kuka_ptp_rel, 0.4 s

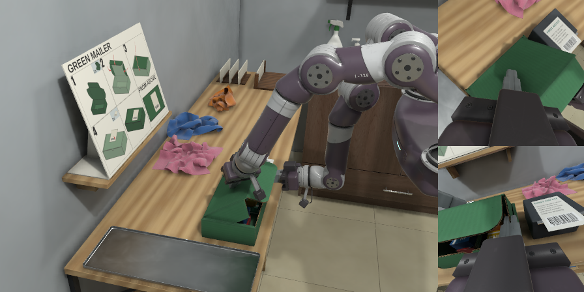R joints -22 66 81 33 25 -80 3, 498 -107 93, 98 -4 -17, -5 -100 -5, 3. L joints -9 54 38 63 -83 -26 42, 564 11 134, 35 -50 -79, -82 -57 0, 0. Torso joints 948. Base. Camera 343 1039 841, 22 -85 -49, -97 -25 0

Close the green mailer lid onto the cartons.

R: PTP_REL {A1 0.40, A2 -0.58, A3 0.76, A4 0.45, A5 -1.12, A6 -0.56, A7 0.22}
R: GRIP(28.0)
L: PTP_REL {A1 -0.03, A2 -0.14, A3 0.23, A4 -0.01, A5 0.25, A6 0.01, A7 -0.25}
